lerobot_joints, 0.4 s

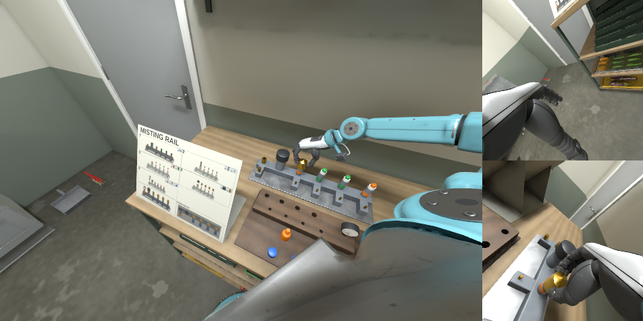R joints 52 97 -75 103 109 -28 -31, 386 -485 967, 0 0 -100, 92 40 0, 29, tips 15 23 124, 24 67 126, 7 67 126. L joints -58 35 11 112 22 -15 15, 150 400 754, 0 0 -100, -100 0 0, 96, tips 15 12 123, 21 -106 124, 4 -106 125. Torso joints 380. Base. Head -30 46. Camera 116 -40 1438, 61 -35 -71, -50 -87 0
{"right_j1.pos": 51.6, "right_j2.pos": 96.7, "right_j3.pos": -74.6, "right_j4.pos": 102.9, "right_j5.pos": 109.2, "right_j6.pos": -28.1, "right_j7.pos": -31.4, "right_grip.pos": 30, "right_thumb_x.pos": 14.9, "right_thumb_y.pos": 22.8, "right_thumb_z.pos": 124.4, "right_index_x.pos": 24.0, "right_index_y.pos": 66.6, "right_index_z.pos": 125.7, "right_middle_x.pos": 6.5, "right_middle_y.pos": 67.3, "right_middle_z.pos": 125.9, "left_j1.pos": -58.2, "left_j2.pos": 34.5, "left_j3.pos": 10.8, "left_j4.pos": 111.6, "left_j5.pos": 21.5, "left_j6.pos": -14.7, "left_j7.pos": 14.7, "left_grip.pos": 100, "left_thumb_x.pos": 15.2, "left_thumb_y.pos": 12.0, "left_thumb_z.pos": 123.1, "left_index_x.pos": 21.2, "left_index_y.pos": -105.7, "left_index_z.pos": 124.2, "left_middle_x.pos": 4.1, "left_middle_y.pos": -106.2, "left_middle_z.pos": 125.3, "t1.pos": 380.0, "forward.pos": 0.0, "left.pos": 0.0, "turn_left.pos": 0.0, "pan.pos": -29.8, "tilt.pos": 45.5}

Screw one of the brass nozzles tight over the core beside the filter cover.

{"right_j1.pos": 48.0, "right_j2.pos": 98.7, "right_j3.pos": -72.8, "right_j4.pos": 112.5, "right_j5.pos": 64.0, "right_j6.pos": -26.8, "right_j7.pos": 30.6, "right_grip.pos": 12, "right_thumb_x.pos": 17.4, "right_thumb_y.pos": 42.9, "right_thumb_z.pos": 119.8, "right_index_x.pos": 23.0, "right_index_y.pos": 58.5, "right_index_z.pos": 123.3, "right_middle_x.pos": 5.6, "right_middle_y.pos": 57.5, "right_middle_z.pos": 122.2, "left_j1.pos": -58.2, "left_j2.pos": 34.5, "left_j3.pos": 10.8, "left_j4.pos": 111.6, "left_j5.pos": 21.6, "left_j6.pos": -14.6, "left_j7.pos": 14.7, "left_grip.pos": 100, "left_thumb_x.pos": 15.2, "left_thumb_y.pos": 12.0, "left_thumb_z.pos": 123.1, "left_index_x.pos": 21.2, "left_index_y.pos": -105.7, "left_index_z.pos": 124.2, "left_middle_x.pos": 4.1, "left_middle_y.pos": -106.2, "left_middle_z.pos": 125.3, "t1.pos": 380.0, "forward.pos": 0.0, "left.pos": 0.0, "turn_left.pos": 0.0, "pan.pos": -29.8, "tilt.pos": 45.5}
